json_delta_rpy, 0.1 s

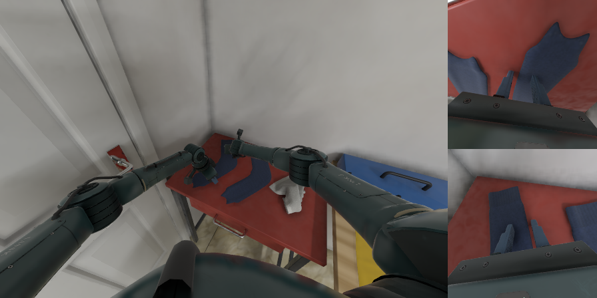R 722 -217 817, 70 -16 -70, -22 -98 0, 36. L 558 -66 817, 15 -30 -94, 91 41 1, 36. Base. Camera 110 -18 1379, 74 -17 -65, -22 -98 0

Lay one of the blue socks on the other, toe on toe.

{"left": {"position": {"x": 0.4, "y": -0.1, "z": -0.2}}}
